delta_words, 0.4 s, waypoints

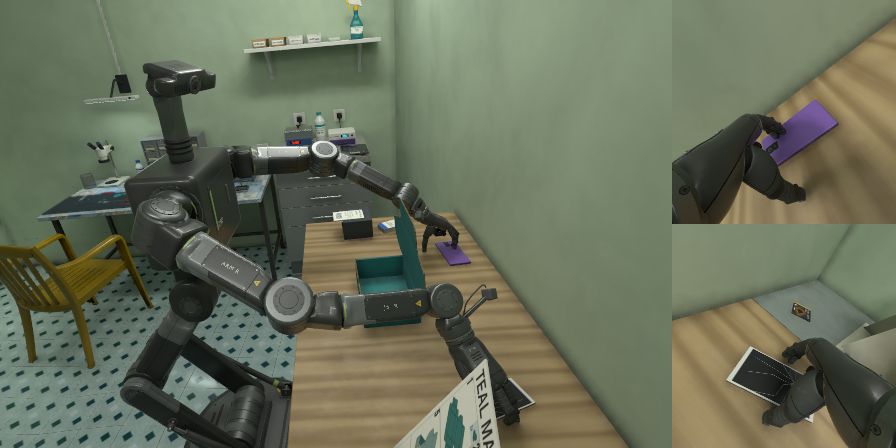R 262 682 549, 21 98 4, 34 -3 -94, 86, tips 15 -3 125, 24 100 126, 6 96 125, -10 40 66, -21 39 59. L 299 678 1154, 4 100 0, -100 4 -6, 86, tips 15 4 124, 23 -97 125, 6 -97 124, -10 -40 66, -21 -39 60. Base. Camera 1548, -4 44 90, 100 8 0

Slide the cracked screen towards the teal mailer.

R right 1 down 2 away 1 tipaway 0 close 24t501521501i500490502m500491500r500500497l501500497 L left 2 up 4 tipleft 2 open 10t500509499i501492499m501490502r500500500l500500500 B500500500
